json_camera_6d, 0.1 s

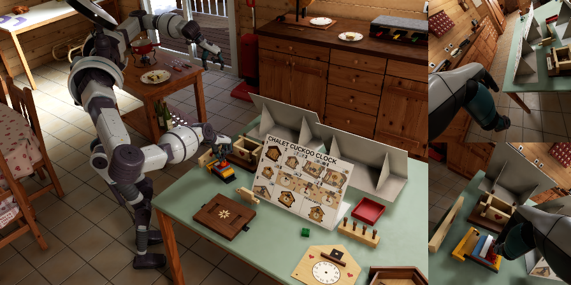R 42 77 1937, 9 82 57, 80 -40 45, 0, tips 21 47 154, 25 64 155, 9 55 91. L -1 -438 2261, 9 82 57, -98 -1 18, 46, tips 21 -12 153, 21 -104 154, 8 -54 93. Base. Camera 1295, -9 -81 -58
{"right": {"position": [0.042, 0.077, 1.937], "rotation": [-0.595, -0.415, 0.688, 0.799, -0.399, 0.450], "gripper": 0.000, "thumb": [0.021, 0.047, 0.154], "index": [0.025, 0.064, 0.155], "middle": [0.009, 0.055, 0.091]}, "left": {"position": [-0.001, -0.438, 2.261], "rotation": [-0.155, 0.576, -0.802, -0.984, -0.014, 0.180], "gripper": 0.046, "thumb": [0.021, -0.012, 0.153], "index": [0.021, -0.104, 0.154], "middle": [0.008, -0.054, 0.093]}, "base": [0.000, 0.000, 0.000]}

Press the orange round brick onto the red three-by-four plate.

{"right": {"position": [0.043, 0.084, 1.941], "rotation": [-0.595, -0.414, 0.689, 0.799, -0.398, 0.451], "gripper": 0.000, "thumb": [0.022, 0.058, 0.150], "index": [0.026, 0.056, 0.152], "middle": [0.009, 0.055, 0.089]}, "left": {"position": [-0.001, -0.438, 2.261], "rotation": [-0.155, 0.576, -0.803, -0.984, -0.014, 0.180], "gripper": 0.046, "thumb": [0.021, -0.013, 0.153], "index": [0.021, -0.104, 0.154], "middle": [0.008, -0.054, 0.093]}, "base": [0.000, 0.000, 0.000]}
